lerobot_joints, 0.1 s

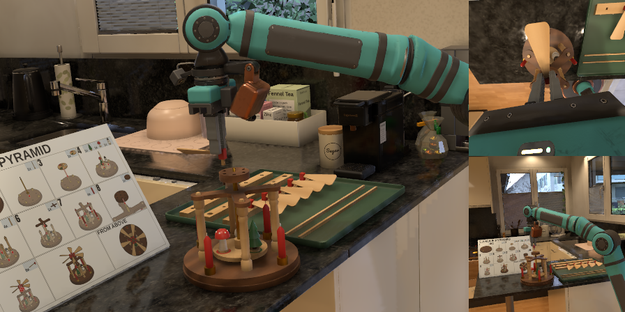R joints -26 14 61 0 105 -152, 698 319 1156, -2 0 -100, -2 -100 0, 11. Camera 111 1480 1469, 42 -87 -25, -91 -41 -8
{"j1.pos": -26.4, "j2.pos": 14.4, "j3.pos": 61.4, "j4.pos": 0.4, "j5.pos": 104.8, "j6.pos": -152.4, "grip.pos": 10}

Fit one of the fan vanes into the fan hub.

{"j1.pos": -26.5, "j2.pos": 14.3, "j3.pos": 61.6, "j4.pos": 0.5, "j5.pos": 104.7, "j6.pos": -152.2, "grip.pos": 8}
